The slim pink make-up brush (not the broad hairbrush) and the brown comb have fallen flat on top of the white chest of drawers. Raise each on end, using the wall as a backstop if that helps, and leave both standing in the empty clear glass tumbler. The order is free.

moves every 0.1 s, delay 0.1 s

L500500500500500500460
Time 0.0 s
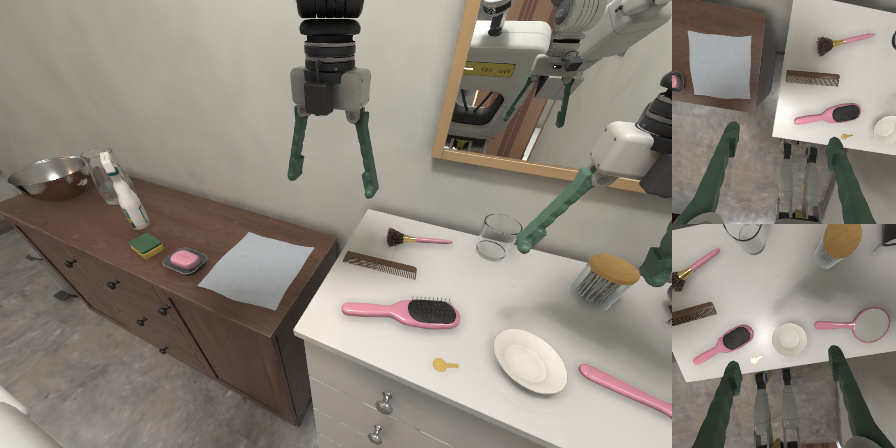C538 R582566313500600500591500459124e610479246 L499558350500600500591500459124e433477320

L502502501500503500460
L505506502501507499460e501496497
L511514505501515497500e501498498
L517523508502525496460
L523531510502533495460
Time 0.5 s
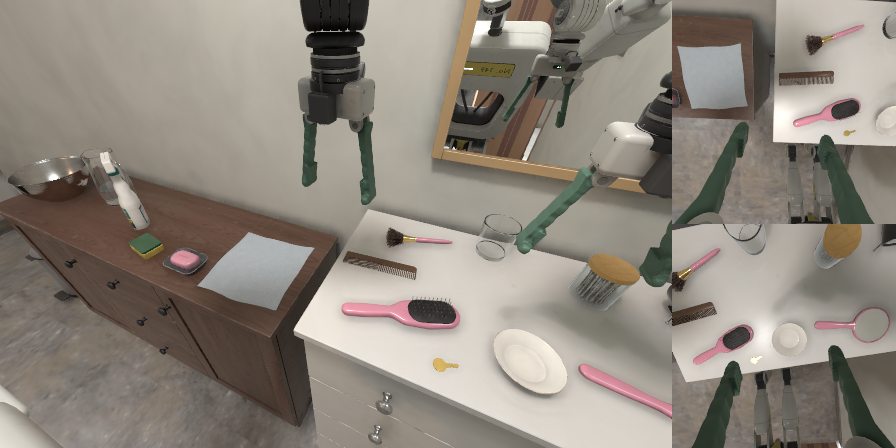C538 R582566314500600500591500459124e610479246 L502562351503600501583498444094e433477320

L527534512502538494473
L528537513503540493500e508525519
L530538513503540493500e509532522
L531540513503540493500e514534520
L532542514503540493500e519530515
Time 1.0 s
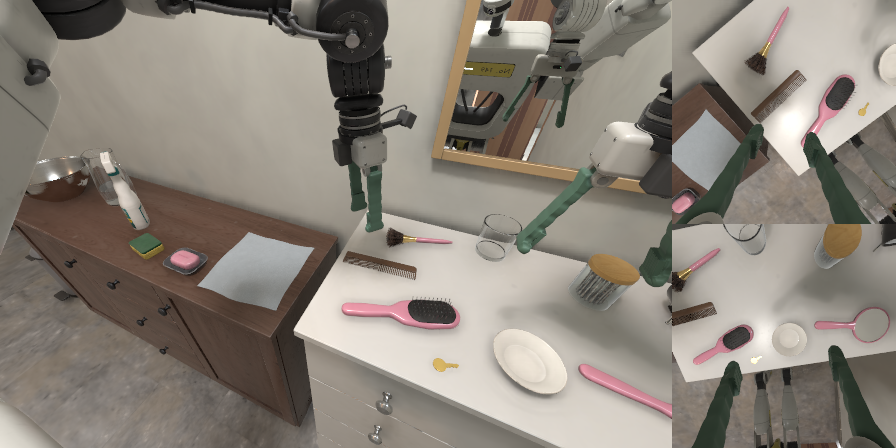C538 R582566314500600500591500459124e610479246 L518582358513599499525496403060e439489329

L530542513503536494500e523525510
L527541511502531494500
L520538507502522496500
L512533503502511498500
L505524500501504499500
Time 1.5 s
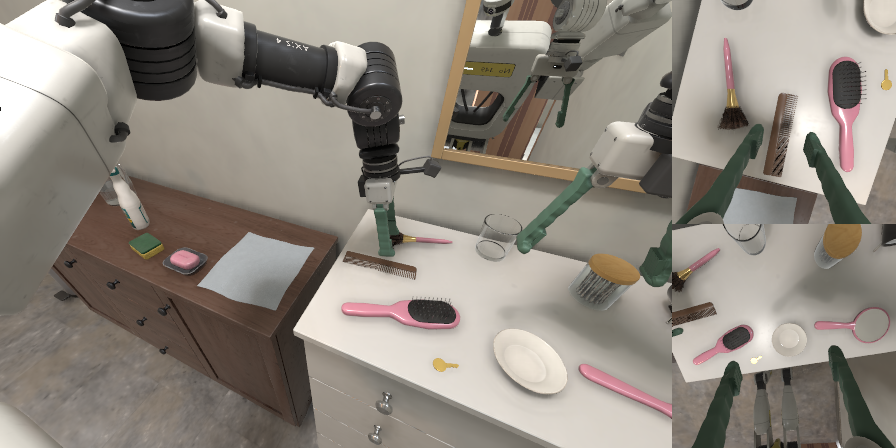C538 R582566313500600500591500459124e610479246 L531603363520598493469499405060e451503334

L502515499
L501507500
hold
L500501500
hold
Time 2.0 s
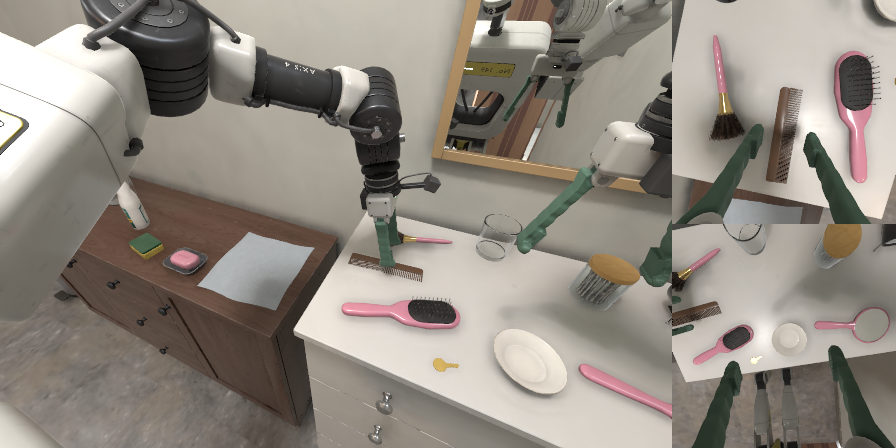C538 R582566313500600500591500459124e610479246 L532609363520598493467500405060e453508336

hold
hold
L505500498
L512501495
L521503490
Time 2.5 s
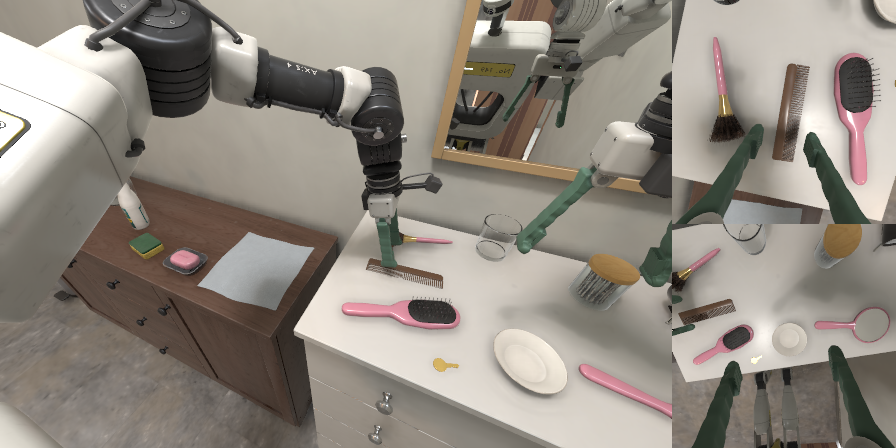C538 R582566314500600500591500459124e610479246 L534610362520598493468500405060e453508336

L528505487500500499496e523504494
L527511488
L519516491
L510518495
L503517500
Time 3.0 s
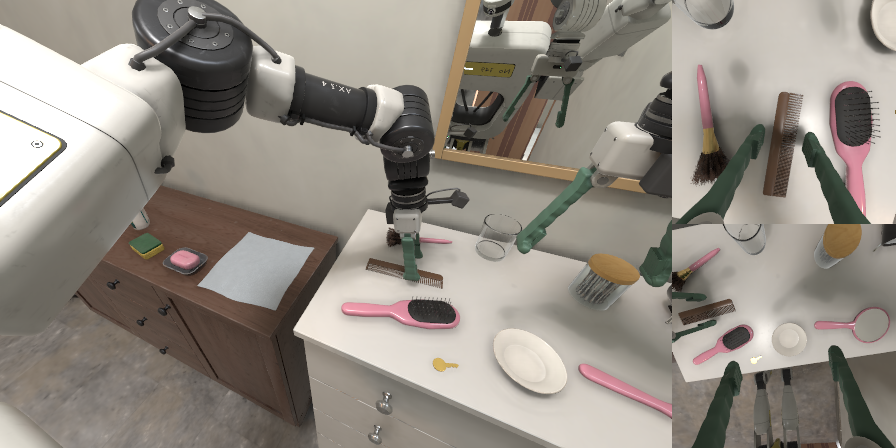C538 R582566314500600500591500459124e609479246 L546615357521598493467500405056e463512334

L500516500
L500513500
L500510500
L500512500500500501490
L500512500500500501490
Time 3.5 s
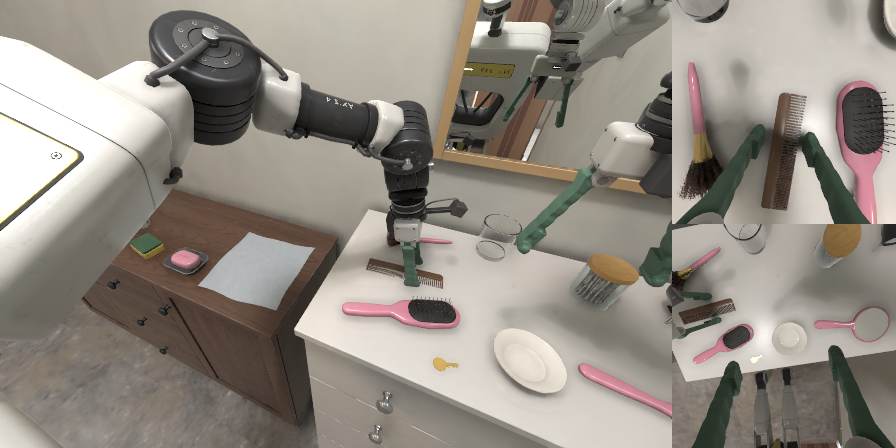C538 R582566314500600500591500459124e610480247 L546620358521597493468500405056e465516335

L500512500500500500490
hold
hold
L500512500500500500490
L500512500500500500490
L500512500500500500490
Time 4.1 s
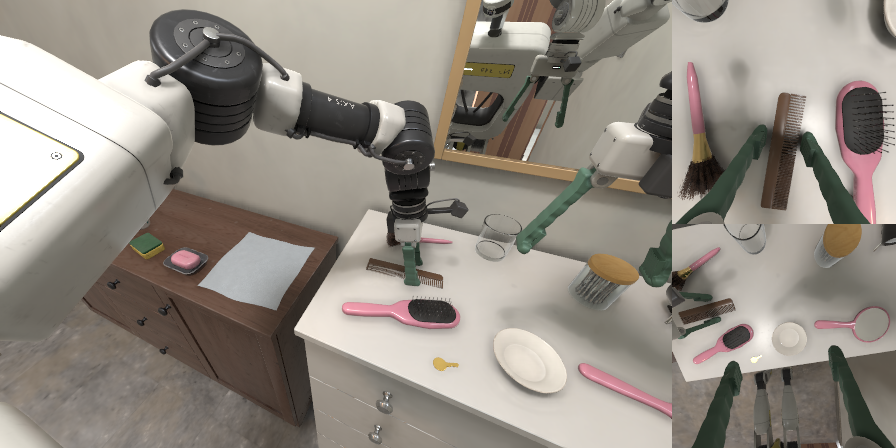C538 R582566314500600500591500459124e610480247 L546620357521598493468500405050e465516335

hold
hold
hold
L500512501500500500482
hold
hold
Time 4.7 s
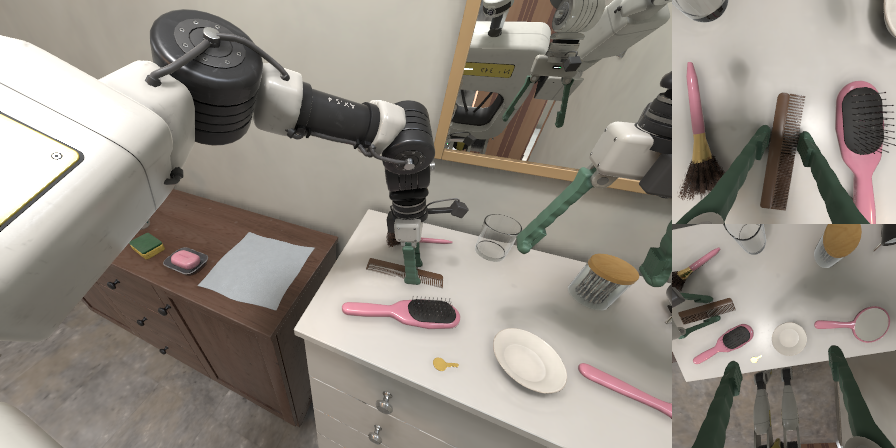C538 R582566314500600500591500459124e610480246 L546620357521598493468500405038e466516335

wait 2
L500507500
L500502500
L500490500
L502476501500500498500
L510462503499499493500e489481498
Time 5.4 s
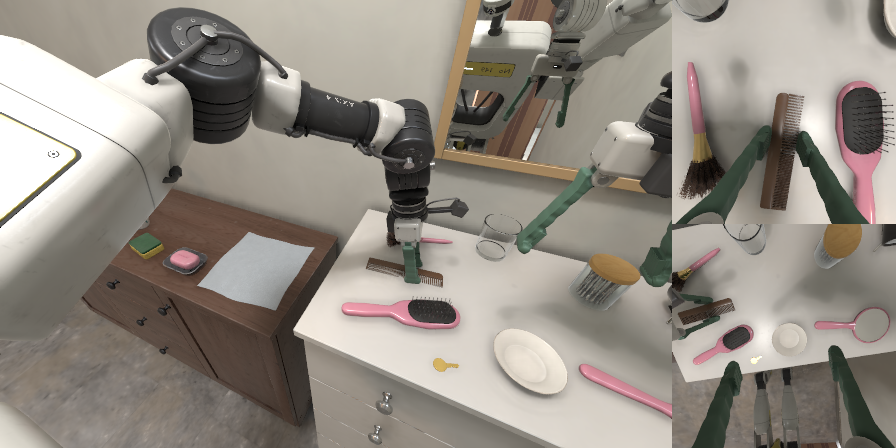C538 R582566313500600500591500459124e610479246 L546618357521598493468500405037e464515334

L519455506497498488500
L527452508496498483500
L532452511495497480500
L535453512495497478500
L536454511495497477500
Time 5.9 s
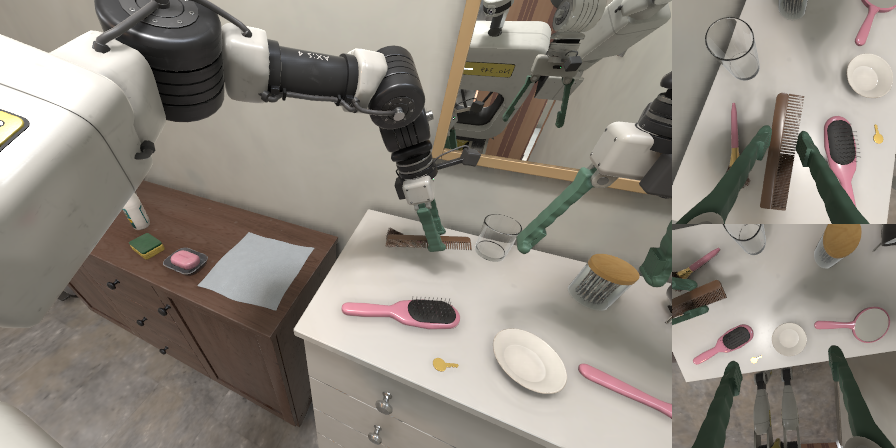C538 R582566314500600500591500459124e610480246 L557595360543589490471503404037e456510336

L538456511495497475500
L540460513494496473500
L542468514494496472500e490536512
L543476515494496472500e498543509
L543485515494496471500e505552507
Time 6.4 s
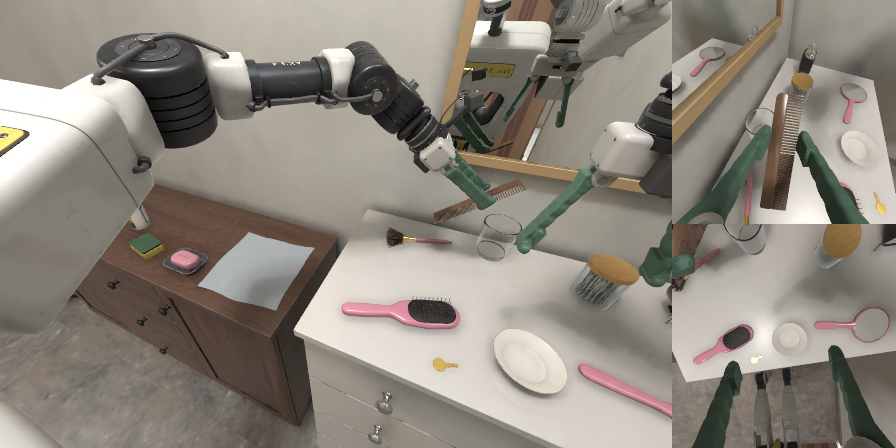C538 R582566314500600500591500459124e610480246 L578572367579560486479504402037e449522341

L542492514494496471500
L539497513494495472500
L535500512495495476500
L525501509497497482500
L516501504498498489500
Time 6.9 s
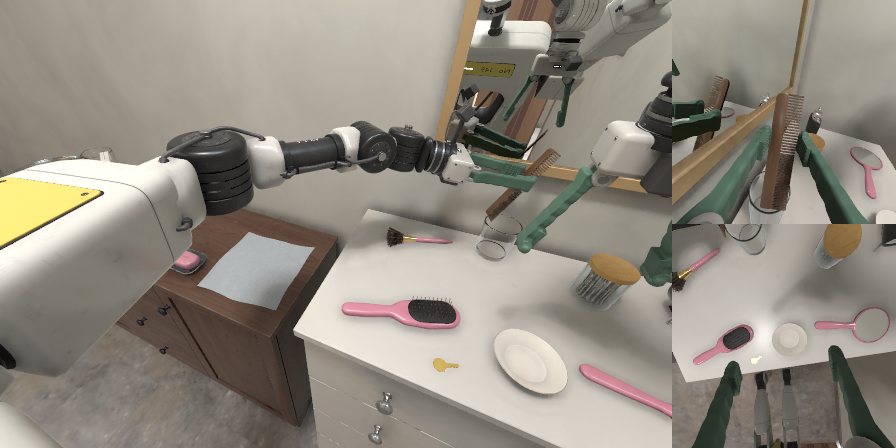C538 R582566313500600500591500459124e610479246 L599567375598514488487502401037e458549340

L508501501499499494500
hold
hold
hold
hold
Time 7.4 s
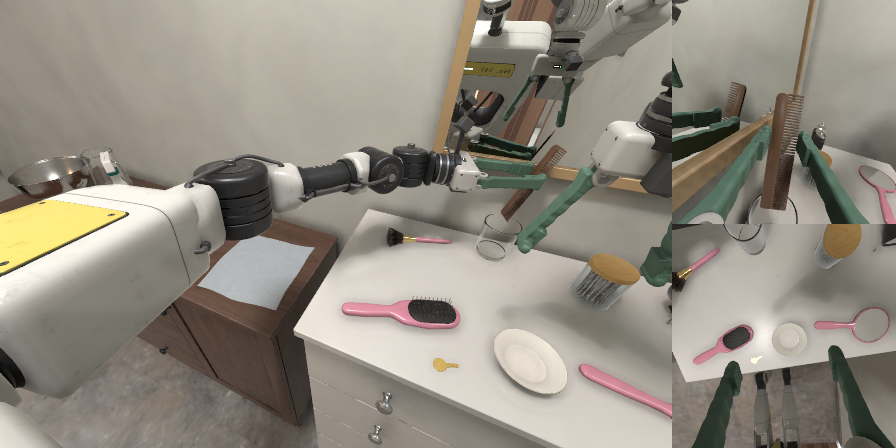C538 R582566313500600500591500459124e610479246 L604567376599503489489501401037e463556337

hold
L500504499500500501500
L501509499500500502500
L503517500500500504500
L504524500500500506500
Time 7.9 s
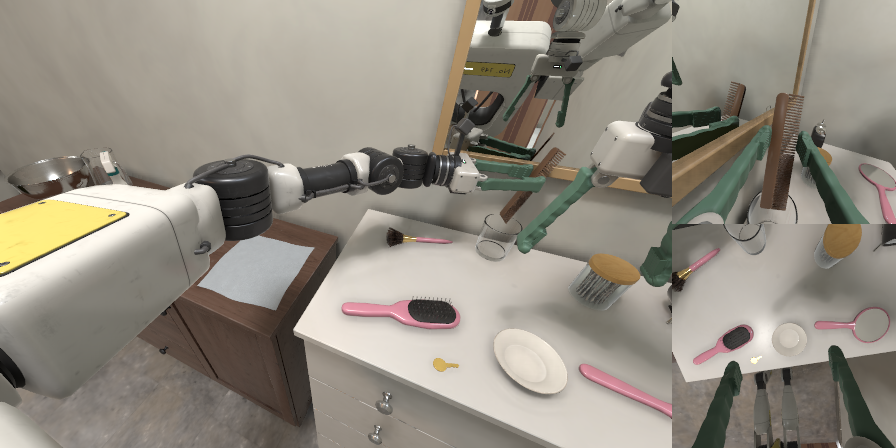C538 R582566313500600500591500459124e610479246 L604569376599504489489501401037e463556337

L504529499501499507500
L505531498501499508500
L504530499501500507500
L504528500501500506500
L503523499500500504500
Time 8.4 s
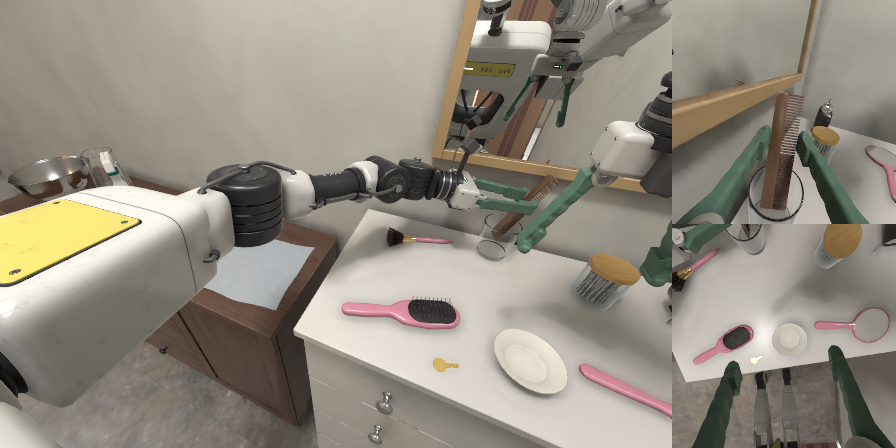C538 R582566313500600500591500459124e610479246 L606584375598516490489501401037e468558335

L501516500
L500510500500500501500
L500506500500500501519
hold
hold
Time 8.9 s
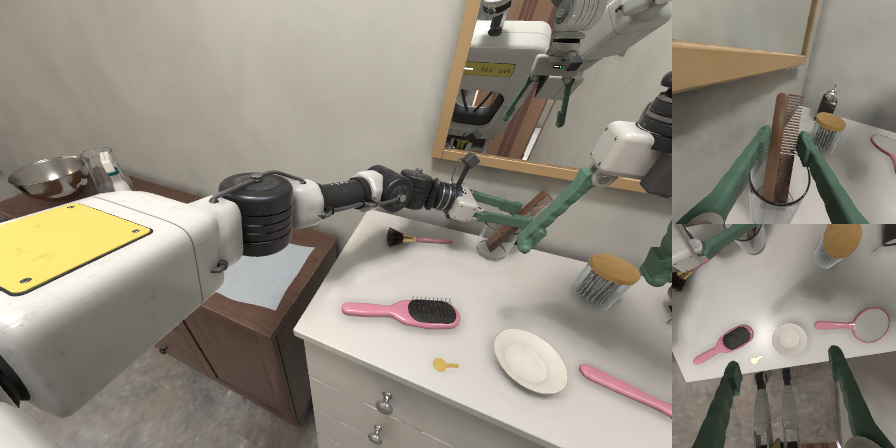C538 R582566313500600500591500459124e610479246 L607592375597520489489501401037e472560333

hold
hold
hold
hold
hold
L496499500
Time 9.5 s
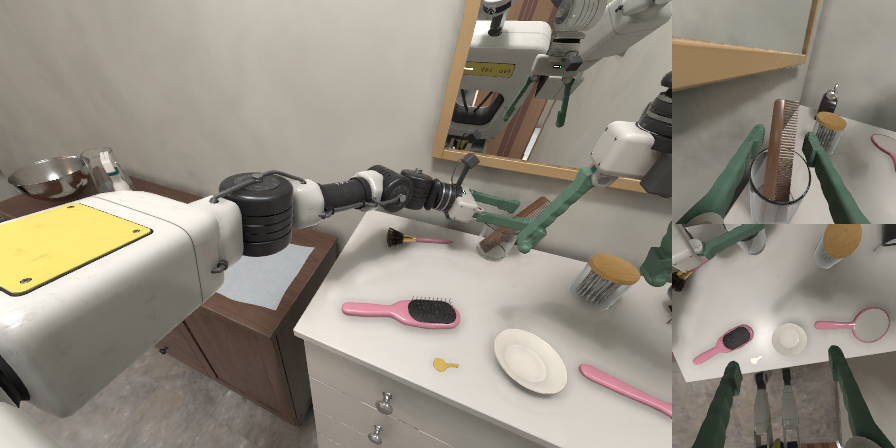C538 R582566313500600500591500459124e610479246 L607592375597521490489500401056e471560333

L491497501
L482494502
L474492503500500500486e467491515
L465492505500500504500e460483516
L459495505501500510500
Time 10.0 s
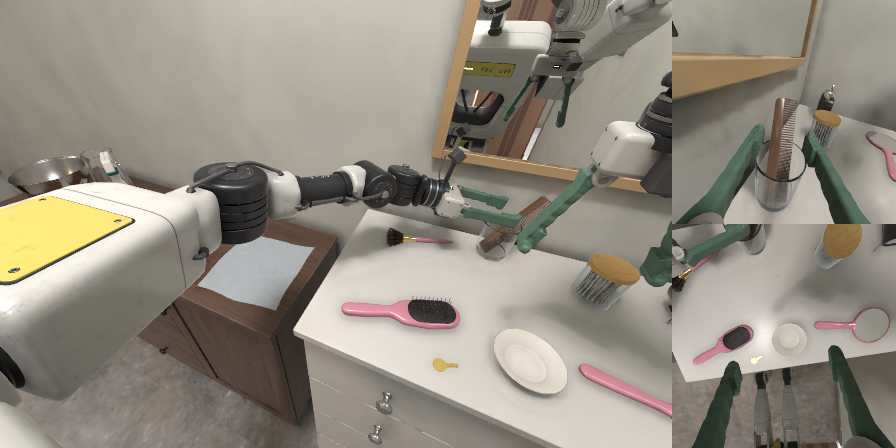C538 R582566313500600500591500459124e610479246 L598590376597522490490500401056e461558338

L457501506501499518500
L457508507501498524500
L456510508501498527500
L455512509501498528500
L452512510502498528500e505453495
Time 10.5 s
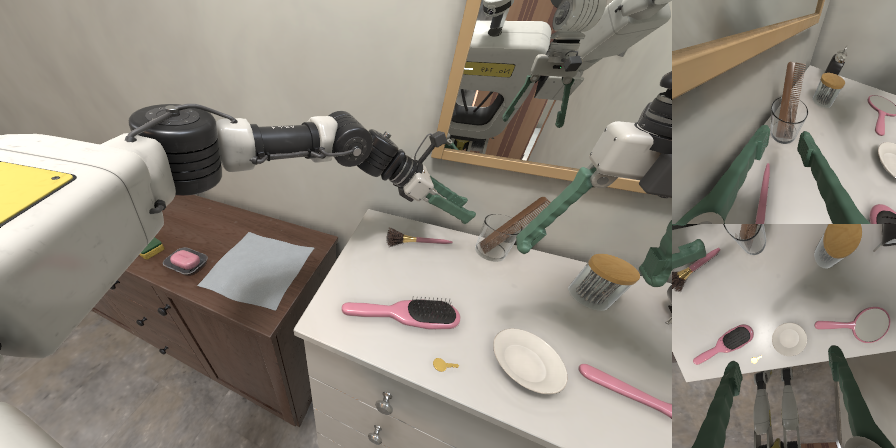C538 R582566314500600500591500459124e610480246 L574592380583556495494499400042e445539343

L451513509502498528500e512454492
L452516509501498527500
L457519509501498525500
L474523506501499517500
L493525503500500509500
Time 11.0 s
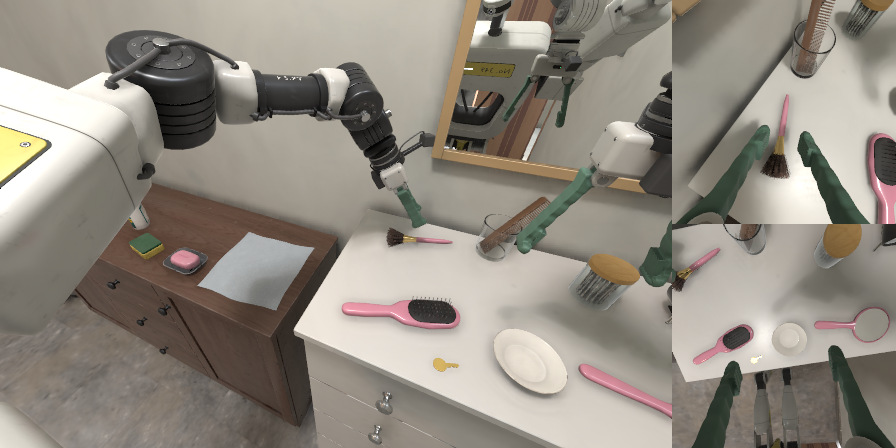C538 R582566314500600500591500459124e610480246 L550601385550587499498500400042e450520340

L501521501
L503512500
L502505500
hold
L501500500
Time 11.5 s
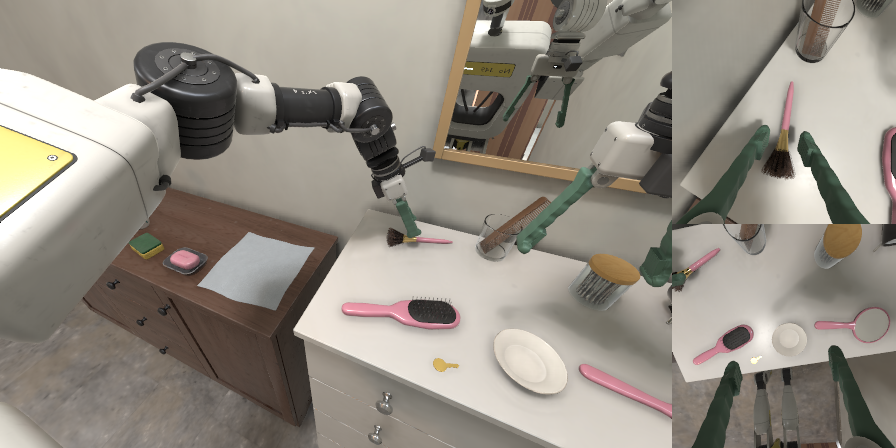C538 R582566313500600500591500459124e610479246 L550608385546589499498500400042e456523339

hold
L500500500
hold
L500501500500500500496
L501505500
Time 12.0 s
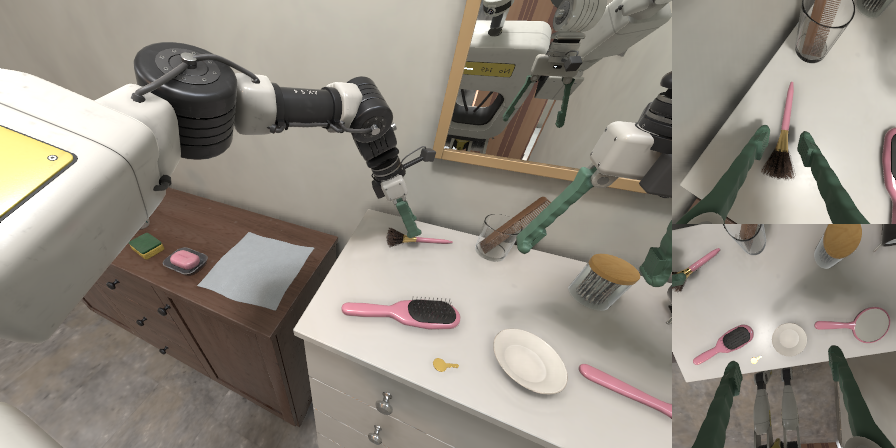C538 R582566313500600500591500459124e610479246 L550608385546589499498500400042e456523339

L502511500
L503517500
L503519499
L502516499
L500511500
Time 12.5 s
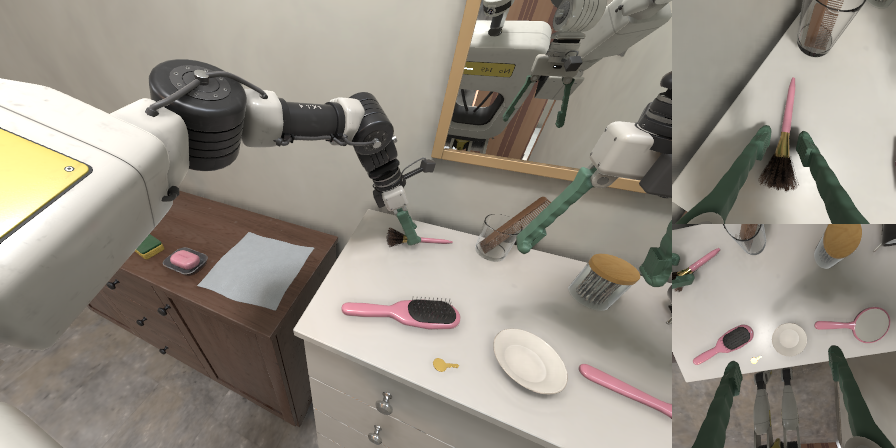C538 R582566313500600500591500459124e610479246 L551616385545589499498500400038e457527339

L500507500
L500504500
hold
hold
L500500500500500500462
hold
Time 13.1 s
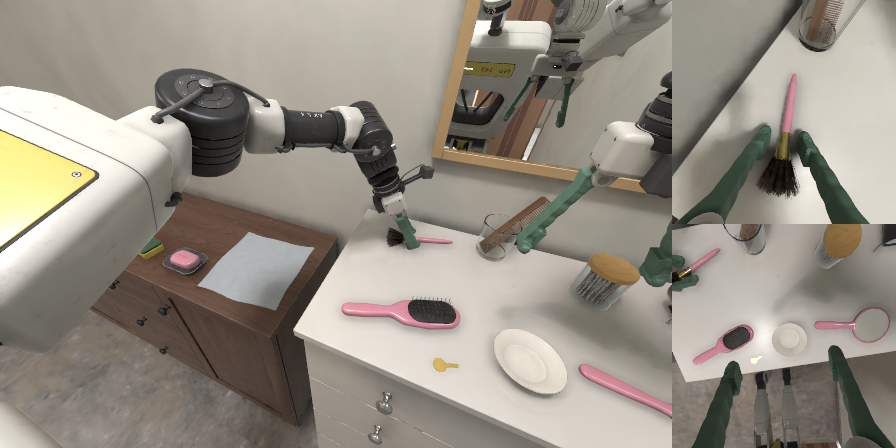C538 R582566313500600500591500459124e610479246 L551619385545589499498500400038e458529339

hold
hold
hold
hold
hold
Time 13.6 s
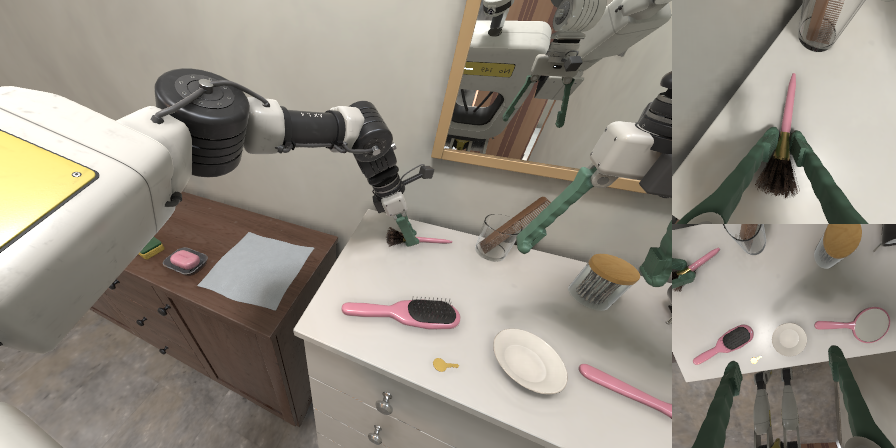C538 R582566314500600500591500459124e610479246 L551619385545589499498500400017e458529340

hold
L500496500
L500491500
L501481500501501500500e500484499
L503472500504504501500
L510463498511513503500
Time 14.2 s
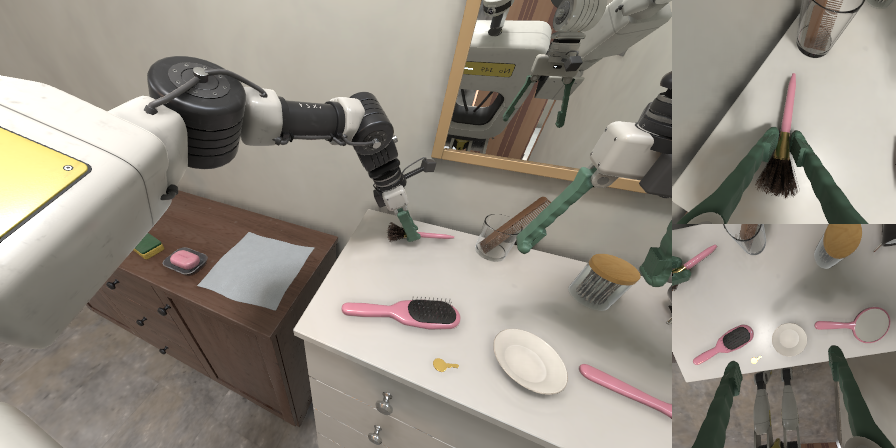C538 R582566313500600500591500459124e610479246 L551613385546589500496501400017e457526339

L517459497519522505500
L522456497524527506500
L524457497525529507500
L524458497525529507500
L523459497526529506500e515473481
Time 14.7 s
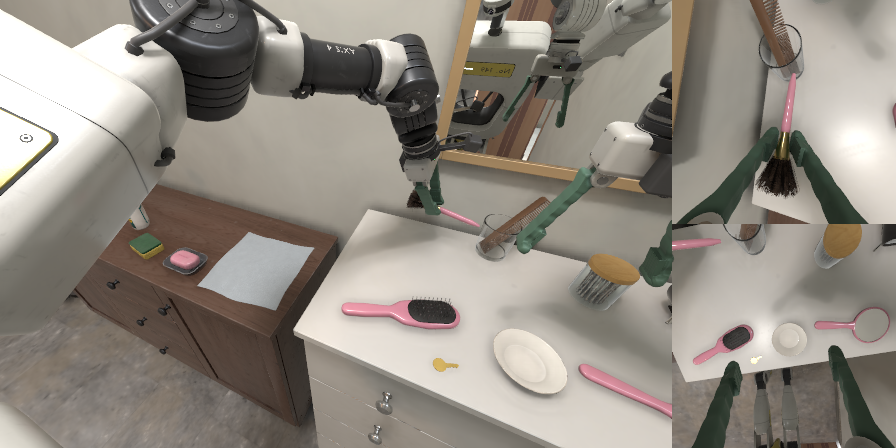C538 R582566314500600500591500459124e610480246 L561590384540591515452534419017e467508331

L523463498526529506500e511481485
L523467498525529506500e508486488
L525472497525530506500e506490491
L525477497526530506500e503491493
L524482497526529506500e502495496
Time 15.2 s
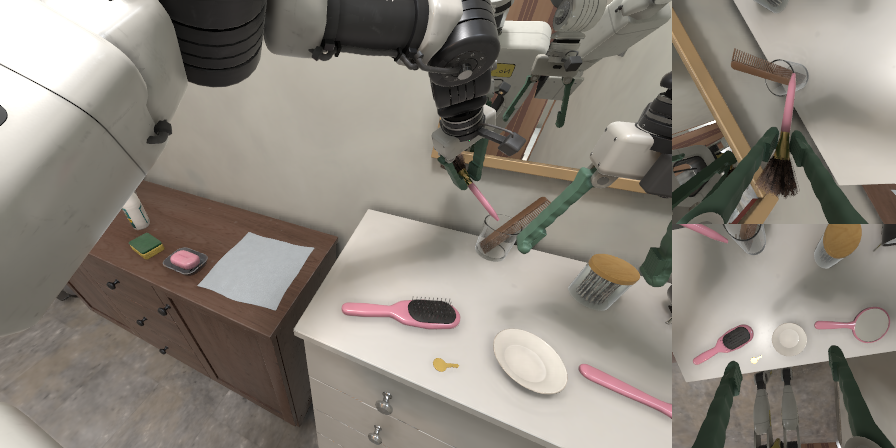C538 R582566313500600500591500459124e610480246 L574572382543583535417552479017e473498323

L524486497526529506500
L524492497525530506500e500500500
L525496496525530506500e500502502
L525499496525530506500e499507505
L525500496525529506500e499509506
